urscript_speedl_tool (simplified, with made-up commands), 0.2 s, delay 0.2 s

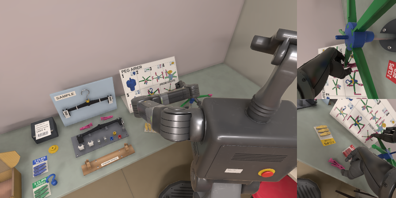R 210 858 673, 0 100 0, -45 0 89, 17, tips 15 24 125, 15 69 125, 6 44 74, -10 40 66, -21 39 60. L 187 781 899, -63 70 33, -46 0 -89, 8, tips 16 -31 124, 16 -63 126, 7 -44 66, -10 -42 58, -22 -41 53. Base. Camera 1709, 1 68 73, 100 -1 0

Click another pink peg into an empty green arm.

right: speedl(in_tool([0.000, 0.000, 0.000, 0.00, 0.00, 0.00]), a=5)
right: rq_move(210)
right: set_thumb([0.000, 0.000, 0.000])
right: set_index([0.000, 0.000, 0.000])
right: set_middle([0.000, 0.000, 0.000])
right: set_ring([0.000, 0.000, 0.000])
right: set_little([0.000, 0.000, 0.000])
left: speedl(in_tool([0.000, 0.000, 0.000, 0.00, 0.00, 0.00]), a=5)
left: rq_move(238)
left: set_thumb([-0.003, 0.021, 0.006])
left: set_index([-0.002, -0.022, 0.006])
left: set_middle([0.000, 0.000, 0.000])
left: set_ring([0.000, 0.000, 0.000])
left: set_little([0.000, 0.000, 0.000])
set_base([0.000, 0.000, 0.00])
